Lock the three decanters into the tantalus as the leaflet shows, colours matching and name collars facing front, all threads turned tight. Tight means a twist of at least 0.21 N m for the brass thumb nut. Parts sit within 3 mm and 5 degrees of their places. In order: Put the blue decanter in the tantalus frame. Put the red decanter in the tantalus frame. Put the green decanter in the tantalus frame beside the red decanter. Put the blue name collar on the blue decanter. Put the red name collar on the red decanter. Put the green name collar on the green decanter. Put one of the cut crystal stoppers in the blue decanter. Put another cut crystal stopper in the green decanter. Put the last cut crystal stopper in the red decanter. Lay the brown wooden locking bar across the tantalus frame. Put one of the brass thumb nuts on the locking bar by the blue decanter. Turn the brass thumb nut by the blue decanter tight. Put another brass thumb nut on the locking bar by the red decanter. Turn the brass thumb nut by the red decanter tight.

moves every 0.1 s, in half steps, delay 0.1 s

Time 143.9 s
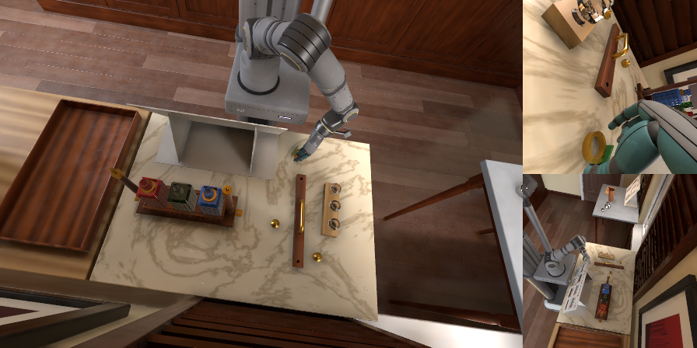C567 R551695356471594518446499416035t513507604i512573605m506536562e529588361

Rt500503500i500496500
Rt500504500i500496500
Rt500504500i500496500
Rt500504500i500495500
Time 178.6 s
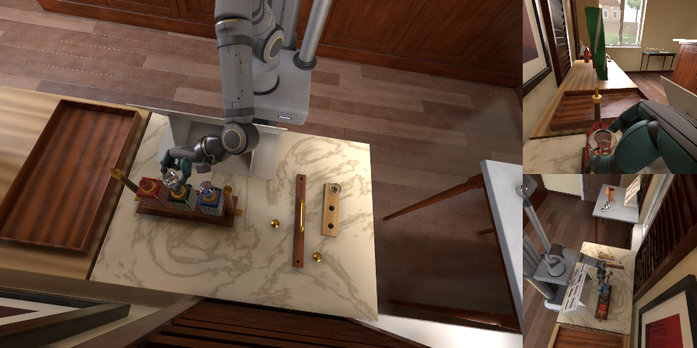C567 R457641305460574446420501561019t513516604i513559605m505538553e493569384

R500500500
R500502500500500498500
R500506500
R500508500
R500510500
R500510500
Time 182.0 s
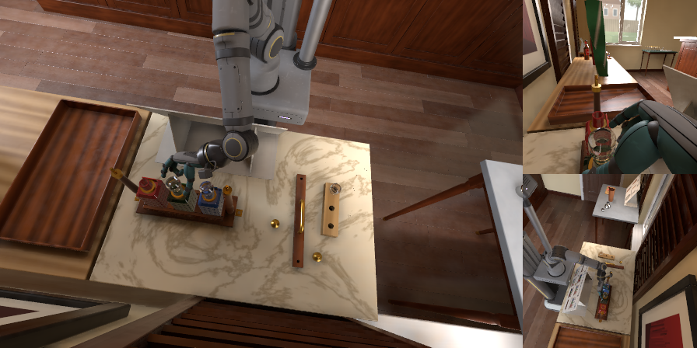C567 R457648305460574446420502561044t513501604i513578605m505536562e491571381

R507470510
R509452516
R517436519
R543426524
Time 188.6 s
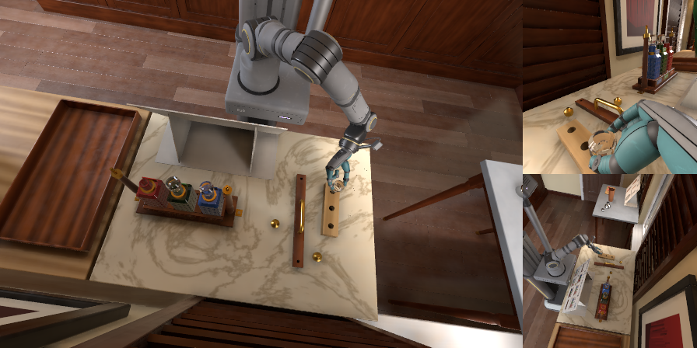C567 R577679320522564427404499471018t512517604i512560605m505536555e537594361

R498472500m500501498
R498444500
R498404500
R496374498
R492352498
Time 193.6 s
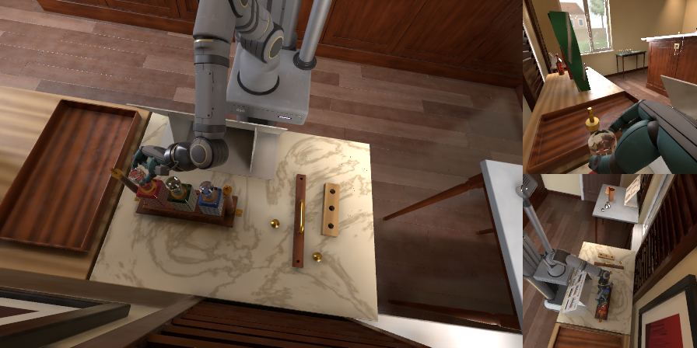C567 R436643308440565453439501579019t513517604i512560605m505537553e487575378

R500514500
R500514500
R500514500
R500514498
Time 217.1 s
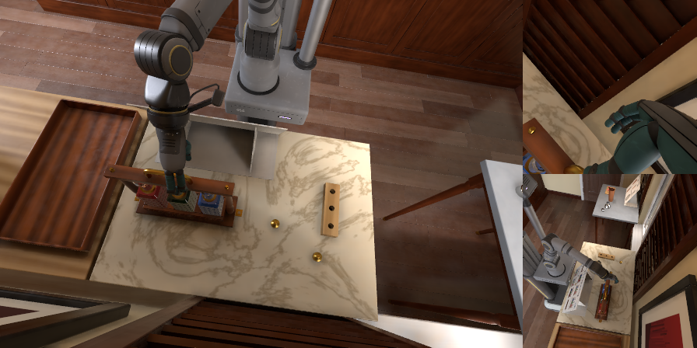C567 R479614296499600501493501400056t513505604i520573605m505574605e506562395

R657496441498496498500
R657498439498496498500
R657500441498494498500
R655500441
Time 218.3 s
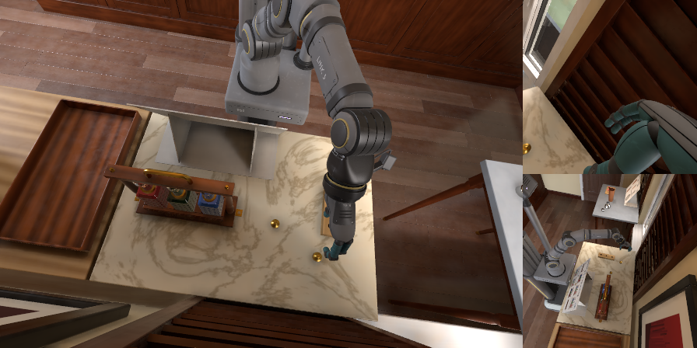C567 R548619269500600501500501400056t513505604i520573605m505574605e526576371

R580630470498496500500
R553646479
R531656486498496498500
R516662493
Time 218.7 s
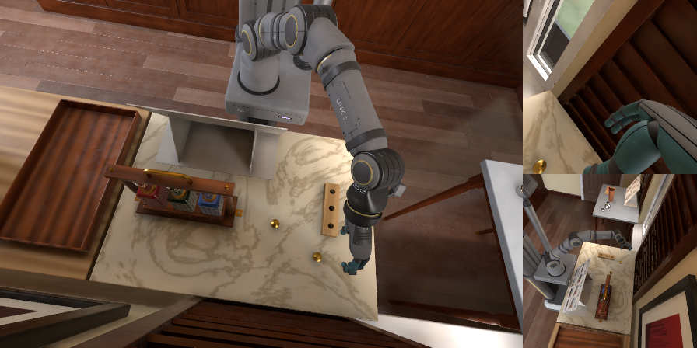C567 R559640265499600500501500400056t513505604i520573605m505574605e532584365

R508666498
R502666500
R498658500
R496644500
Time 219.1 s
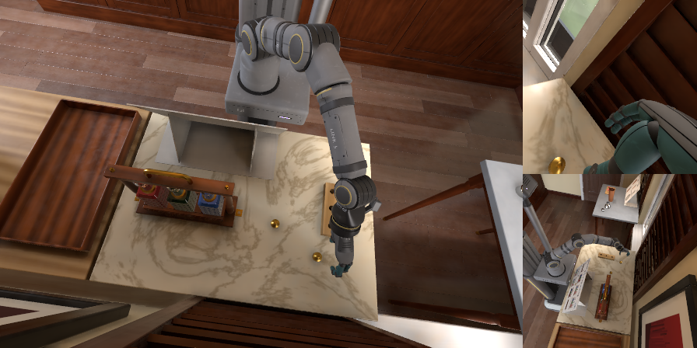C567 R560666265500600500502500400056t513505604i520573605m505574605e535592361

R498618500
R498592500
R498560500
R498534502
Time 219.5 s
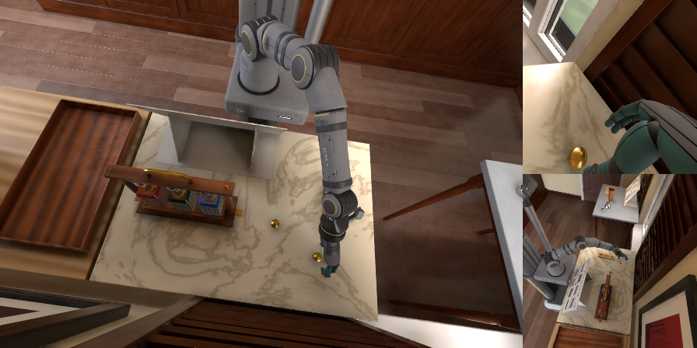C567 R560682265500600500502500400056t513505604i520573605m505574605e537600358

hold
hold
hold
R498498500
hold
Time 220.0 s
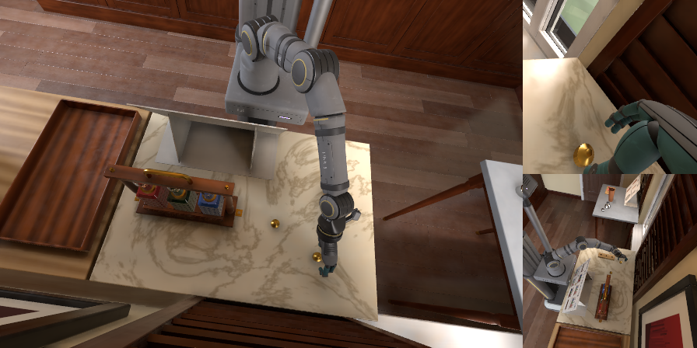C567 R560684265500600499502499400056t513505604i520573605m505574605e538601358

hold
hold
R496498500
hold
hold
R498498500
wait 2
R498514504t500506500i500495500m500495500
R496532506502498500500
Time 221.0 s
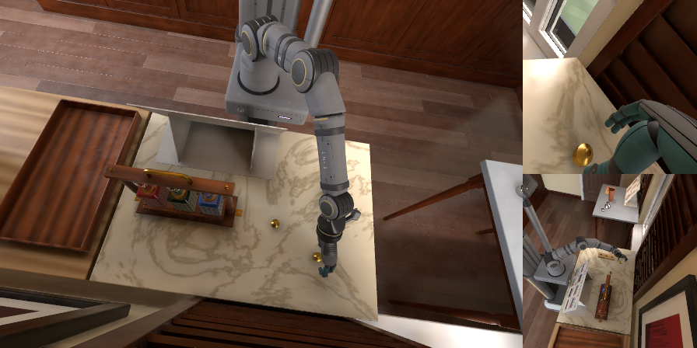C567 R560684265500600499502499400056t513505604i520573605m505574605e537601358

R496548506t500506500i500495500m500495500
R496554504t500505500i500495500m500495500
R498550502t500504500i500495500m500495500
R498538500t500504500i500495500m500495500
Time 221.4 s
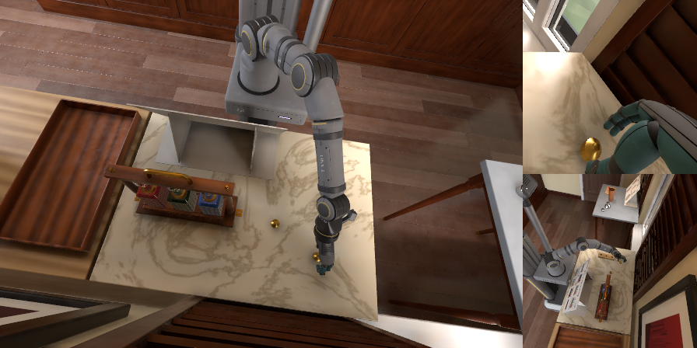C567 R560691265500600500503500400042t513512604i520567605m505567605e538605356

R498524500t500504500i500495500m500495500
Rt500504500i500495500m500495500
Rt500504500i500495500m500495500
Rt500504500i500495500m500495500
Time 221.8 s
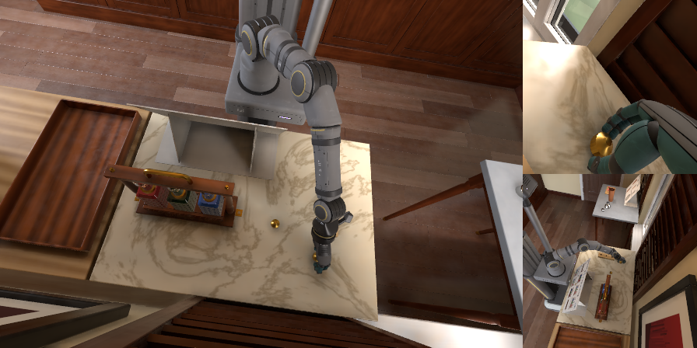C567 R560695265500600500503500400031t513516605i520560605m505561605e538607356

Rt500504500i500495500m500495500
Rt500504500i500495500m500495500
Rt500504500i500499500m500495500
Rt500499500m500494500
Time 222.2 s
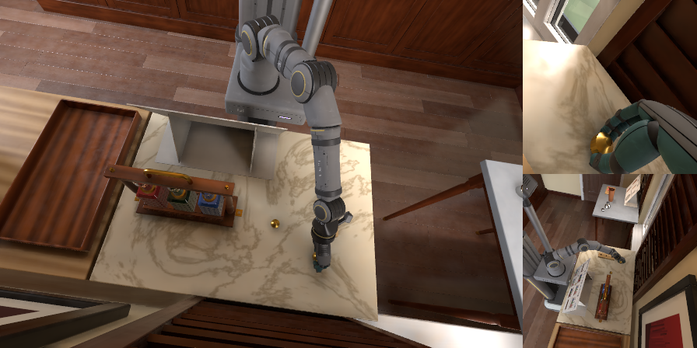C567 R560695265500600500503500400023t513520605i520556606m505555606e538607356

Rt500504499i500497499m500498499
Rt500508498i500494499m500497498
R498492500i500496499m500499498
R498484500t500509498i499496499m500498498
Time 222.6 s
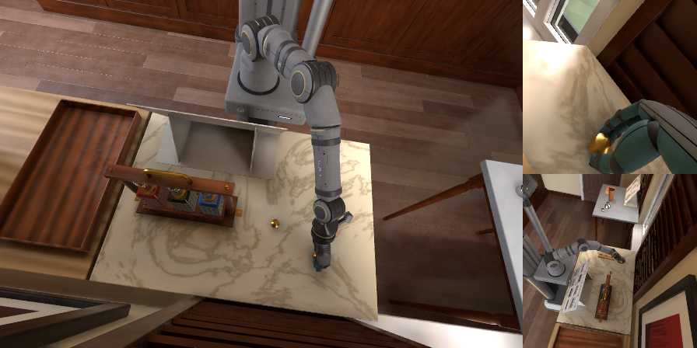C567 R560695265500600500503500400022t513520604i520555606m505554605e538607356

R498472500t501509498m500497499
R498466500i499495499
R498472500
Rm500496498
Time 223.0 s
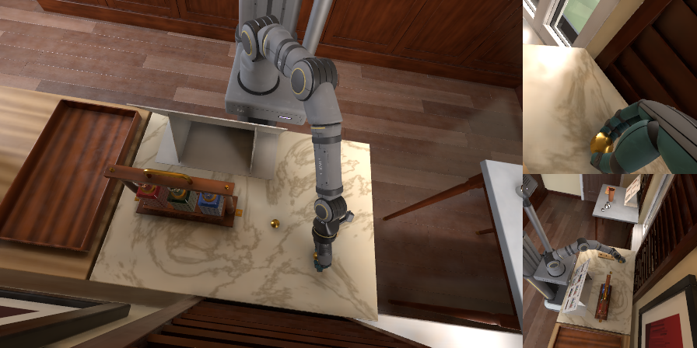C567 R560691265500600500503500400022t513521604i520556606m505554605e538604357

Rt501510498i499494498m500495498
Rt501511498i499493498
hold
hold
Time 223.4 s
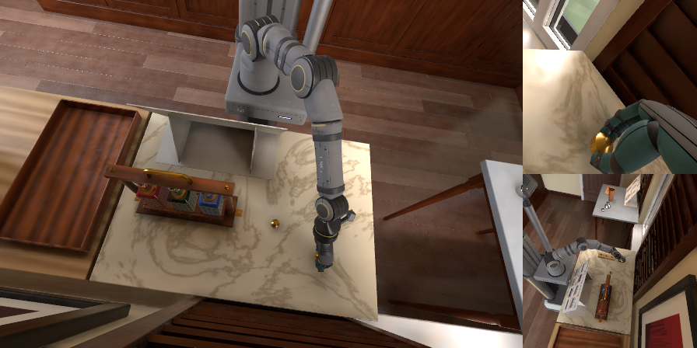C567 R560690265500600500503500400021t513521604i520555605m505554605e538604357

R498472500500494500500
R500442502500486500500
R498400502500472500500
R498370502500462500500
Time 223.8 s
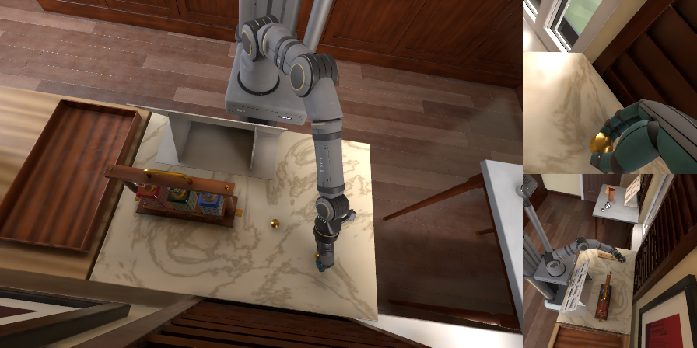C567 R560684265500600500509500400021t513521605i520555605m505554605e535599357

R496346502500450500500
R492334502500442500500
R484328507500434498500
R473328512500428498500
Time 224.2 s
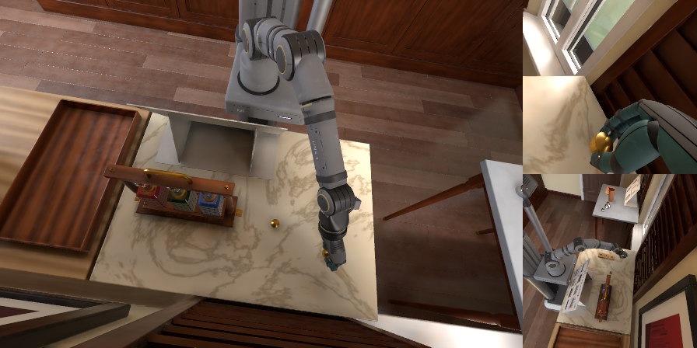C567 R559660266499600500536500407021t513521605i520555605m505554605e522588359

R447338525500424498500
R422356536500422500500
R391388550500420500500t502511497e409474525
R369418561502420498500
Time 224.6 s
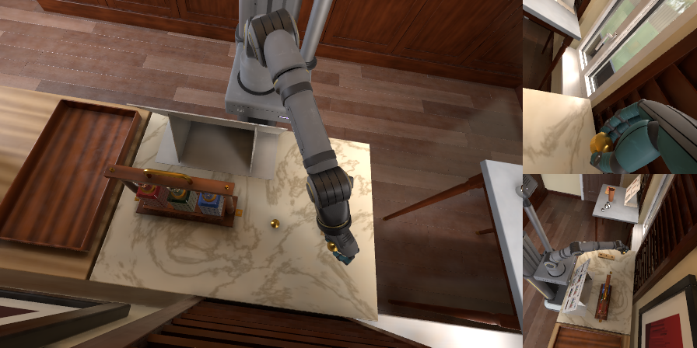C567 R552639269499600500566500425021t513521605i520555605m505554605e507583362

R354444568502420498500
R348458572502422498500
R344466575502424498500
R344468575502426498500
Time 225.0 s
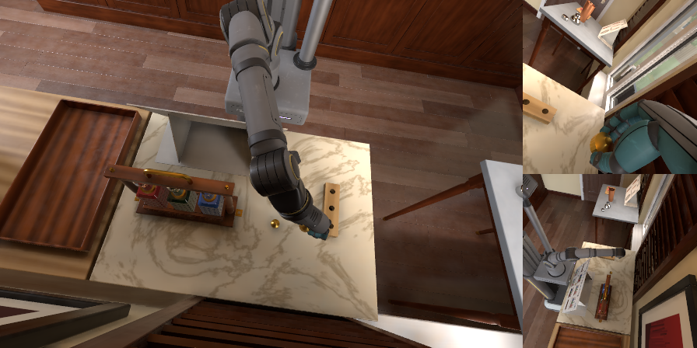C567 R527630281499600499593501463021t514521604i520555605m505554605e494581366

R344470575502430498500
R346472575502434500500
R354478570502442500500
R369490563502452500500
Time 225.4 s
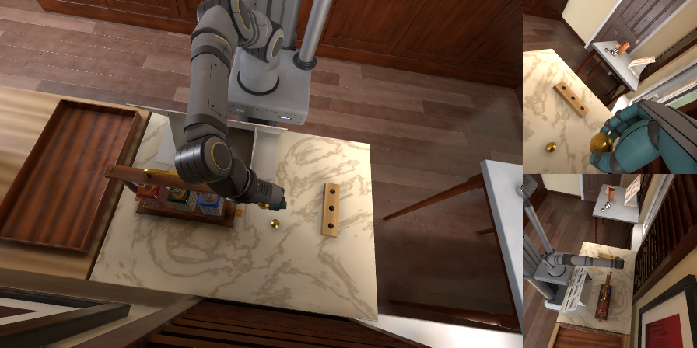C567 R504625292500600499600500498021t514521604i520555605m505554605e485584368

R404508547502466500500
R440524529502478500500
R471526516
R486518507
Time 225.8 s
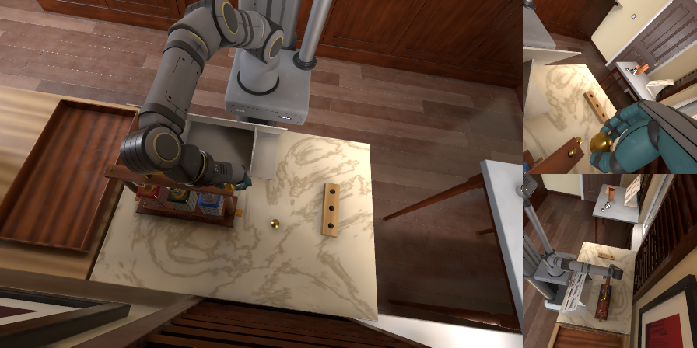C567 R492627298500600499599500513021t514521604i520555605m505554605e481586368

hold
hold
hold
hold
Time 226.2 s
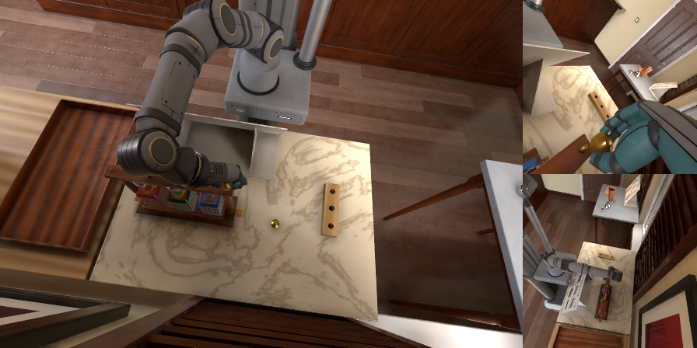C567 R491629299500600499599500514021t514521604i520555605m505554605e481586368

hold
hold
R500500500
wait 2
R500502500
R500504502
R500508506
R500510506502500500500
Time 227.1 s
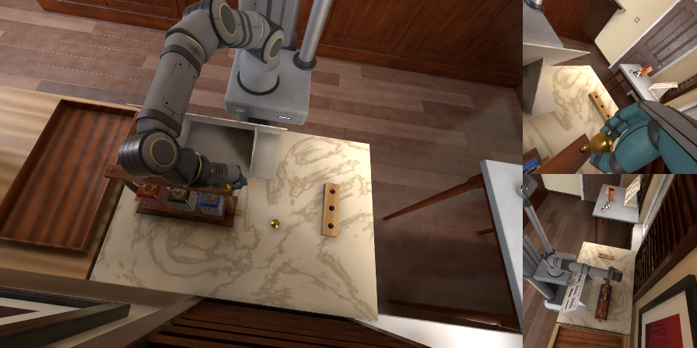C567 R491630299500600499599500514021t514521604i520555605m505554605e480586369

R498510508t500511497m500497499
R498510508
R498510506
R498510504
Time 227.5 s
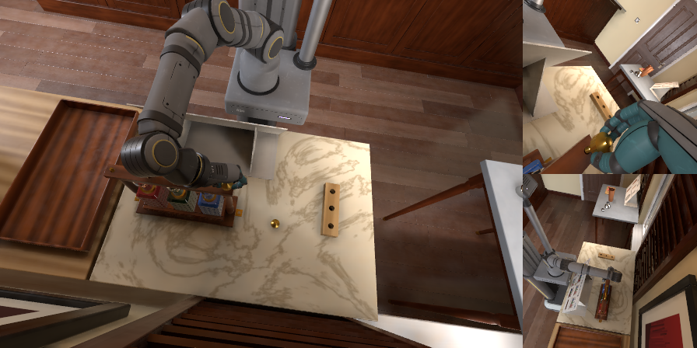C567 R491631300500600500599500514021t513521604i520555605m505554605e480585370

R500512502
R500512500
R500512500
R500512500
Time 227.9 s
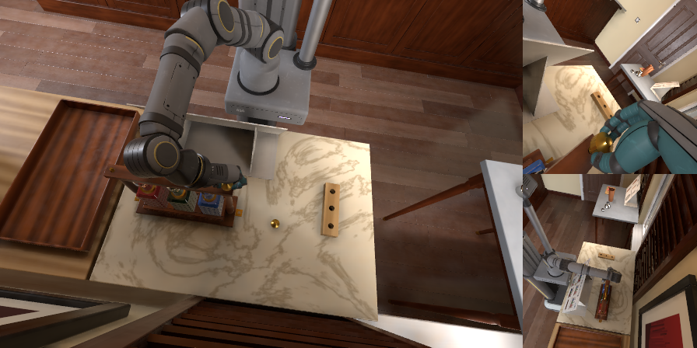C567 R491633300500600500599500514021t513521604i520555605m505554605e480585370

R500512500
R500512500
R500510500
hold
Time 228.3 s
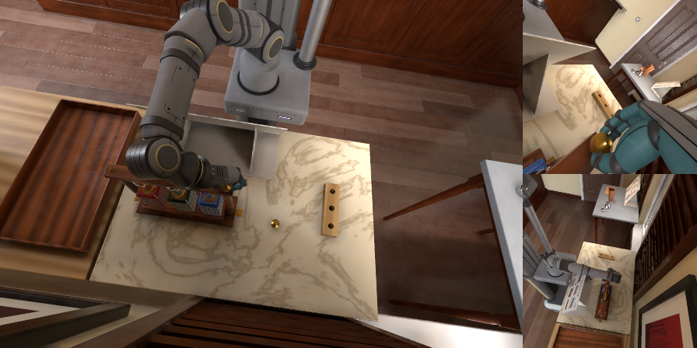C567 R491635300500600500599500514021t513521604i520555605m505554605e479586370

R500498500
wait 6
R500500500500504500500
R500500500498528500500
R500500500498558500500
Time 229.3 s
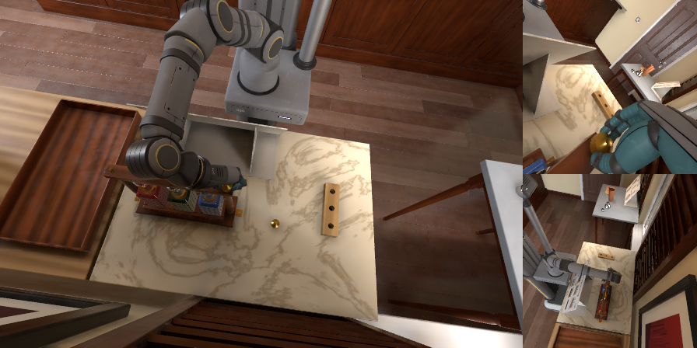C567 R491635300500600500599500511021t513520604i520555605m505554605e479585371

R500498498498594500500
R500498498500622500500t503511498
R500498498500640500500
R500500498500650498500
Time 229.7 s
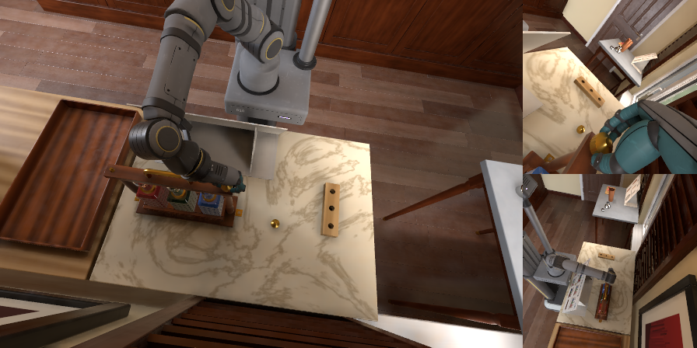C567 R491635300499600500590501456021t512520604i520554605m505553605e483573383

R498500500500654498500
R498500500498652500500
R498500500498638500500
R498500500498622500500
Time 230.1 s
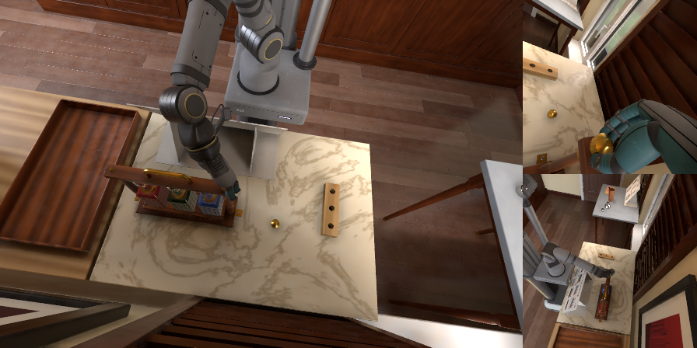C567 R491635300500600501539501408021t512520604i520554605m505553605e498563395

R500500500498610500500t504513497
R500500500498604500500
R502500500498602500500
R502500498498604500500
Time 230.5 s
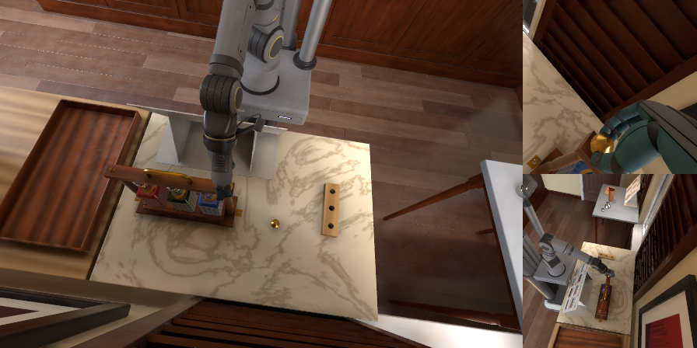C567 R490635300501600501480501402021t512521604i520555605m505554605e505561399

R502500498500616502500
R500498496500632504500t504510498i499492498m500495499e515516441
R500498496500646504500
R500498496498652506500
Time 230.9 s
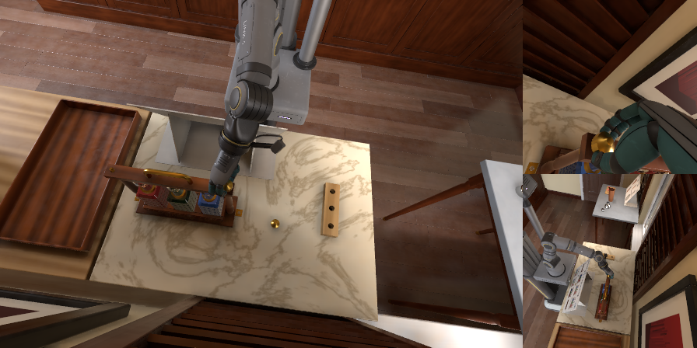C567 R490635300503600501426503433021t512521604i520555605m505555605e507563392

R500500498500654506500
R500500498500654506500
R502500498502654504500
R502500498502652502500
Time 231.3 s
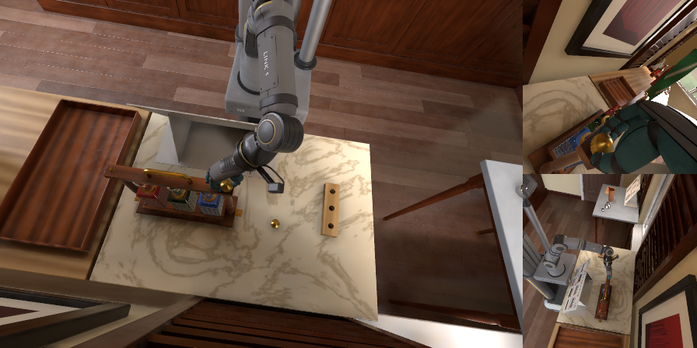C567 R490635301501600499402501518021t512520604i520554605m505554605e509571375

R502500498502636502500
R502500498504612502500t505512497i498494498
R502500498504574502500
hold
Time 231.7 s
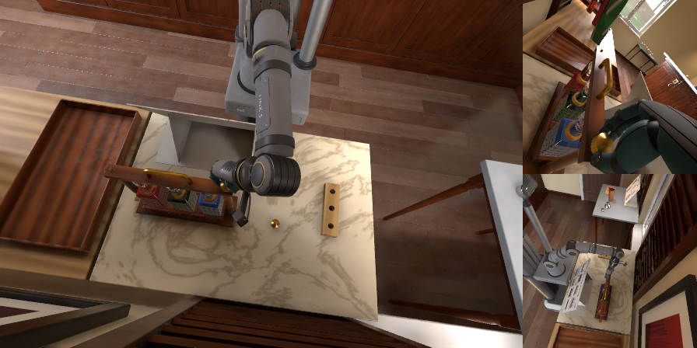C567 R490635301500600499433501574021t512521604i520555605m505555606e509584361

hold
R498500498500506500500
hold
hold
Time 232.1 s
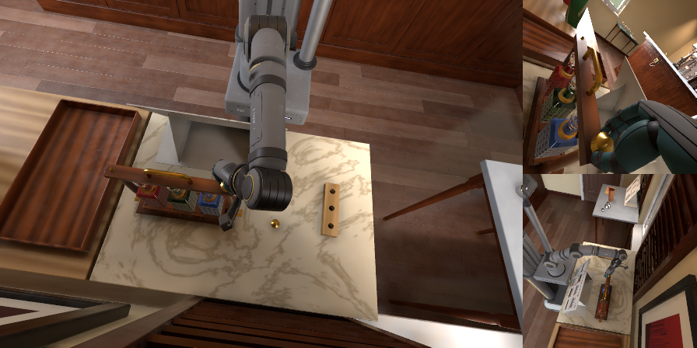C567 R491635301500600499438500579021t513521604i519556605m505555606e509586360

hold
R500500498502498500500t503508498i500494498m500496498
R502498498502492500500t501503500i500498500m500499500
R502498496502468500500t500499500i500501500m500501500
R500498498500440500500t500499500i499501500m500501500
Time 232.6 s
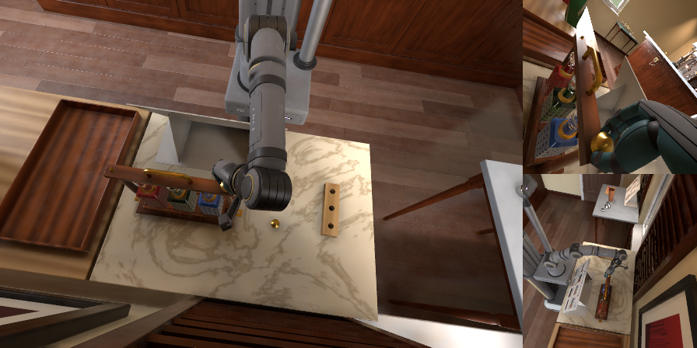C567 R491635301500600500436500576023t513521604i520557606m505556606e509585360

R500500498500406500500t500498500i499502500m500502500
R500498500500380500500t500497500i500502500m500502500e499416588
R500498500500362500500t500494500i500505500m500506500
R500498500500354500500t500496500m500507499
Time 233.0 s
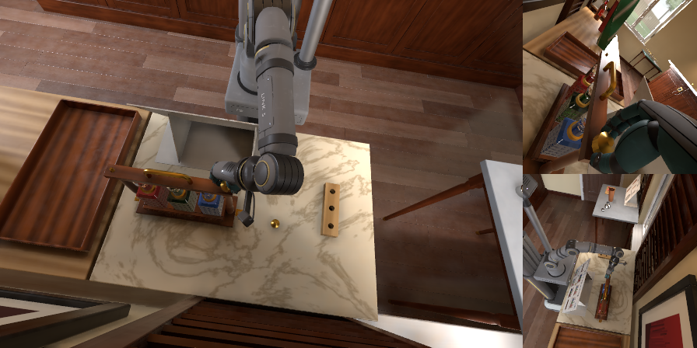C567 R491635300501600500408501540028t513519604i519559606m505559606e510574372

R500498502500350502500m500504499
R500500502500350502500
R502500502500350500500
R502500502500352500500i501500500
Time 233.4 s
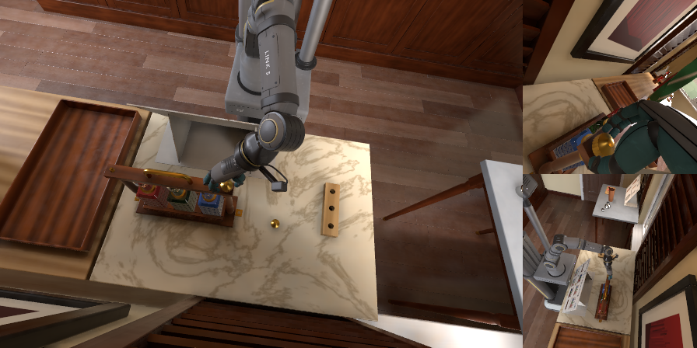C567 R491635300500600501408501462035t513516604i519563606m505564605e508564389

R500498500498366500500
R498498500496380500500
R496496498496394500500
R494498496498400498500
